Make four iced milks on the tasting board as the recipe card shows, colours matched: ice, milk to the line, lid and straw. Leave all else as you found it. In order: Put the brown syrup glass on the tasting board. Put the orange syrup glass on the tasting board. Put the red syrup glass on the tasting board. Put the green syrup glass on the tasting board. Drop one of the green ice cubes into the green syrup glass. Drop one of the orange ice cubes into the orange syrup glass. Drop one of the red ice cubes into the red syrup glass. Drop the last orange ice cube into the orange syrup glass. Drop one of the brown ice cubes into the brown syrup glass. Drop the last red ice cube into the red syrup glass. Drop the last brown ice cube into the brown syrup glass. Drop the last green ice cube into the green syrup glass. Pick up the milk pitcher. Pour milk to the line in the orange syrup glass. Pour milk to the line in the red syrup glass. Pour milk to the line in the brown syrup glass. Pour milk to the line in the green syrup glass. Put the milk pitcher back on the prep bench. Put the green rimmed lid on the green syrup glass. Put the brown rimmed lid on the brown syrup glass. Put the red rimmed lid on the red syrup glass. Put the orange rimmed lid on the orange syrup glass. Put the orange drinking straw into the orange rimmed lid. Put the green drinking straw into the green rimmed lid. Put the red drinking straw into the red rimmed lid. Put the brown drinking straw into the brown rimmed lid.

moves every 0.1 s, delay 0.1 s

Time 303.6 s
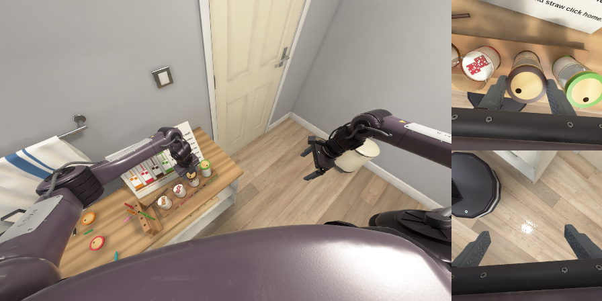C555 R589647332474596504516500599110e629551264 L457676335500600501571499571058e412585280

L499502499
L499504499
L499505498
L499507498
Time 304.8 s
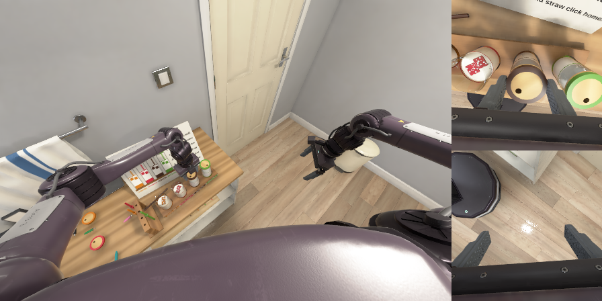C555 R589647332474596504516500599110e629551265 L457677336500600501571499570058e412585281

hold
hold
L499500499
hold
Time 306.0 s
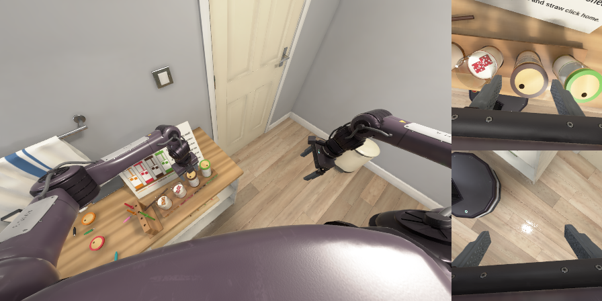C555 R589647332474596504516500599110e629551263 L455672334500600501572499569073e410584279

L461479473500511500500e462479481
L459480471499511500500e462471481
L460481471499511500500e465472477
L460483471499512500504e468478471
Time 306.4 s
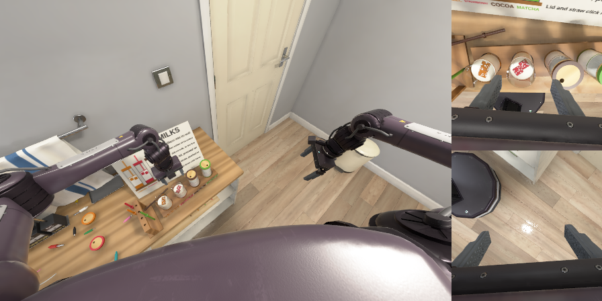C555 R589647332474596504516500599110e630551264 L439663323500600501582500557073e394575271

L459486470499512500500e471481467
L458489469499512500500e474485463
L457492469500512500500e478486461
L456496469500512500505
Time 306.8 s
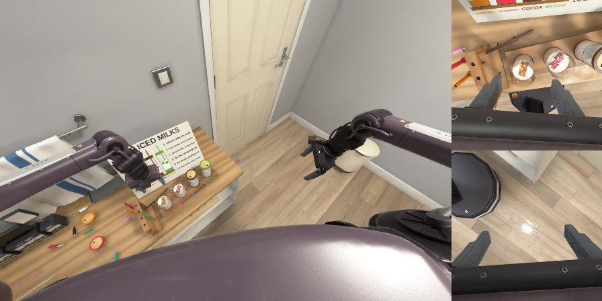C555 R589647332474596504516500599110e629551264 L421657310500600500592500540077e380566255

L456498469499512500500
L457499469499512500497
L457500470500512500500
L457500469500512500500
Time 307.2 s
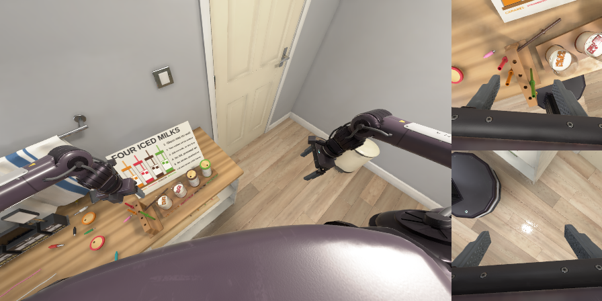C555 R589647332474596504516500599110e630551264 L402656296500600500597500523078e373560237

L457501468500512500507
L457504469500512501500
L459511471500512501500
L461518472500512500500
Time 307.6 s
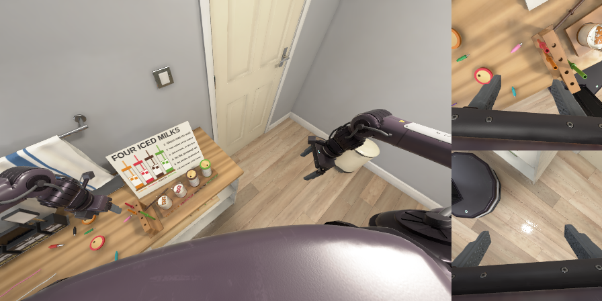C555 R589647332474596504516500599110e630551265 L384658283500600500600500504075e372554221

L464526474500510500500
L467532476500509500504
L468534477500509500500
L470535478500509501497
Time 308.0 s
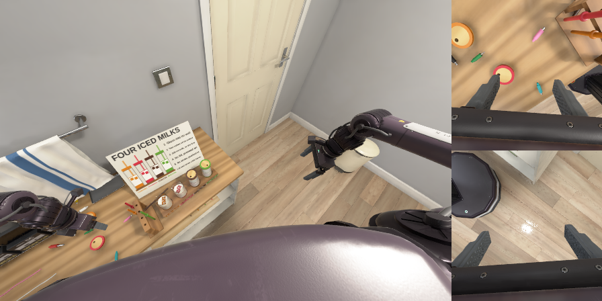C555 R589647332474596504516500599110e630551265 L368670272500600499599500489079e372552215

L471535479500508501500
L474532481501508500500
L480524485501506500507
L486516489500504501500
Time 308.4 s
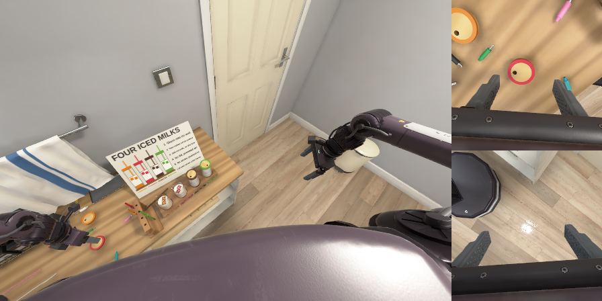C555 R589647332474597504516500599110e630551265 L356685263500600500597500476077e372557219

L494508494
hold
L501499499
hold
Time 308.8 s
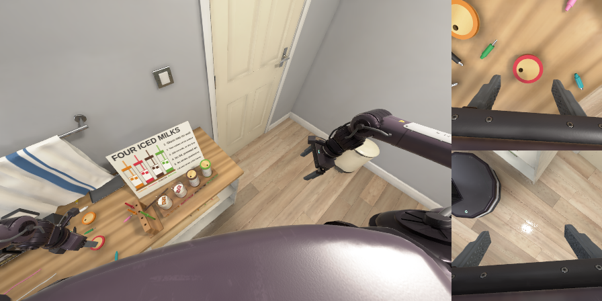C555 R589647332474597504516500599110e630551265 L353688262500600499597500474076e372559220

hold
hold
hold
hold
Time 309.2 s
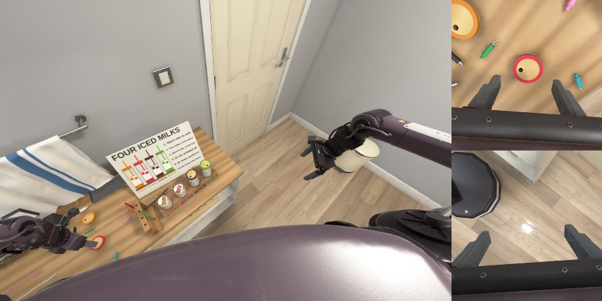C555 R589647332474597504516500599110e630551265 L353688262499600499597500474076e372559220

L501499500
hold
hold
hold
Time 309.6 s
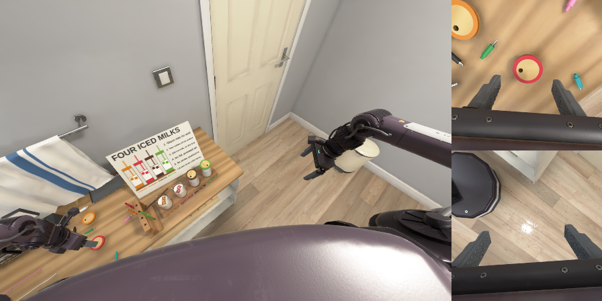C555 R589647332474597504516500599110e630551265 L353688262499600499597500474076e372559220

L501512499
L502524498501500499500
L502527498e503515516
L500525498
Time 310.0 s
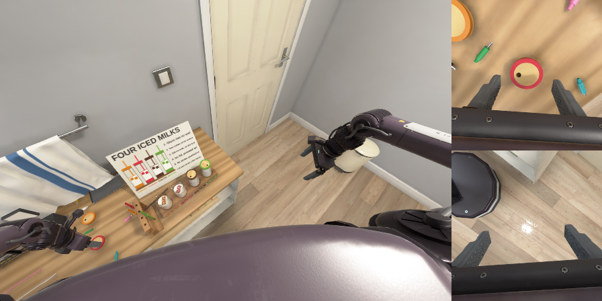C555 R589647332474596504516500599110e630551265 L354695261500600500597500474076e373562223

L500522500
L501518498
L501509499
hold
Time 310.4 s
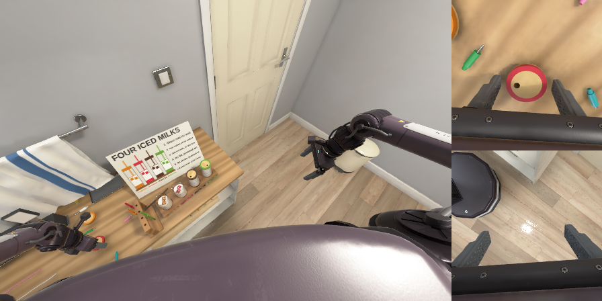C555 R589647332474597504516500599110e630551264 L354704261501600500597500474076e374569228

L500500499
L500500500500500500460
L500499500500500500460
L501499500500500500460
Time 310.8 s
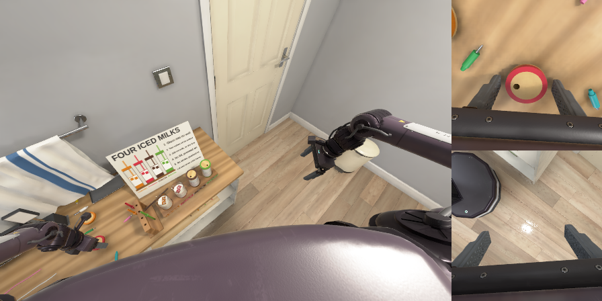C555 R589647332474597504516500599110e630551265 L354705261500600500597500474076e375570229

hold
hold
L500499499500500500460
L500499499500500500490
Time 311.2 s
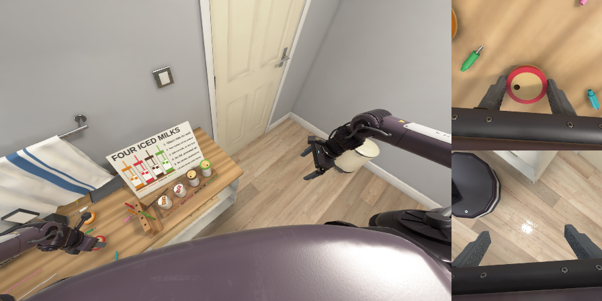C555 R589647332474597504516500599110e630551265 L354705261500600500597500474058e375570229

L500499499500500500490
L500500499500500500490
hold
L501499499
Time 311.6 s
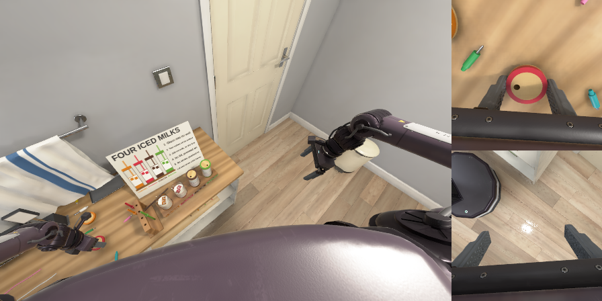C555 R589647332474597504516500599110e630551265 L354705261500600500597500474058e375570229

hold
hold
hold
L501488500
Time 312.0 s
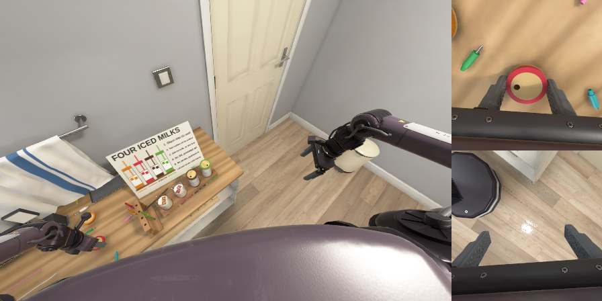C555 R589647332474597504516500599110e630551265 L354705261500600500597500474058e375570229

L502475500
L507465503
L515460508500499500500
L520456513500498500500
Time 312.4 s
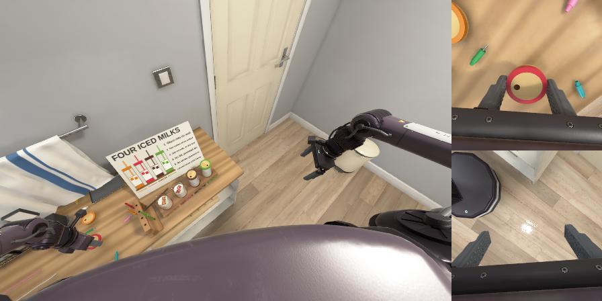C555 R589647332474597504516500599110e630551265 L356693263500600500597500474058e373563224

L523455514500498500500
L524455514500498500500
L523455514500498499500
L523455514500498499500
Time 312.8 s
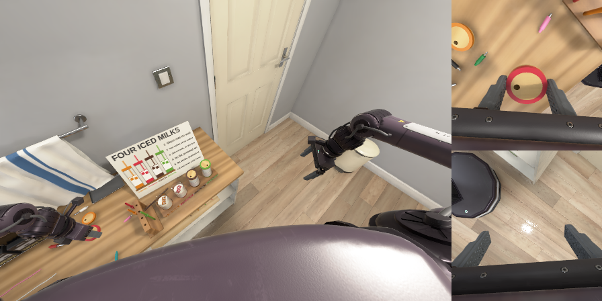C555 R589647332474596504516500599110e630551265 L366673269500600500597500477058e372553216

L524455514499498500500
L525457515499498500500
L528460518500498499500
L533467521500497499500
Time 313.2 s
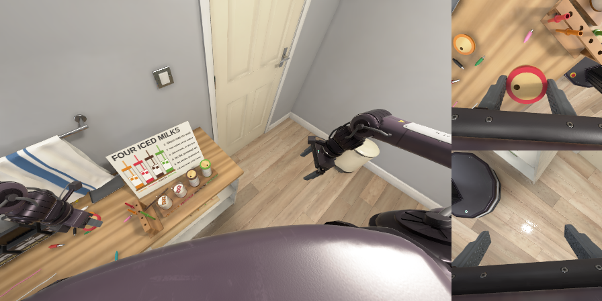C555 R589647332474597504516500599110e630551265 L376654276500600500598500480058e373549211

L538476524499496500500
L541486526499496500500
L543494528500496500500
L545498528500497500500e501513544
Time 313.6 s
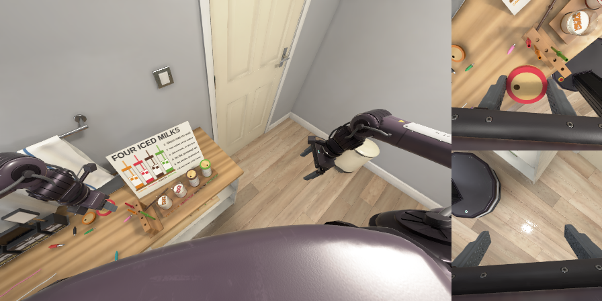C555 R589647332474597504516500599110e630551265 L393645287500600500599500486058e372552219

L545500528500497500500
L543502528501496500500
L544507526500496499500e512509549
L542513526500497499500e515503550
